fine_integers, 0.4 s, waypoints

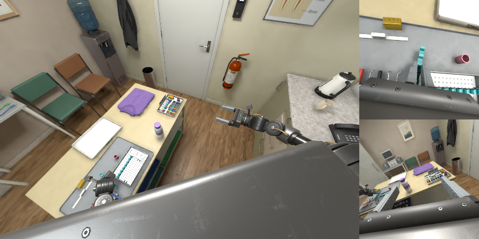R 479 -378 298, 69 71 -16, 70 -70 -15, 110. L 354 406 44, 42 42 -81, 70 -71 0, 11. Base. Camera 119 -19 881, 54 -15 -83, -26 -96 0
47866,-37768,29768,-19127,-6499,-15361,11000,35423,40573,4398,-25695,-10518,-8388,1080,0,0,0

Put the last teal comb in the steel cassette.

47849,-37765,29780,-19129,-6501,-15365,11000,36408,34165,7498,-28801,-3455,-9772,0,-2,0,1
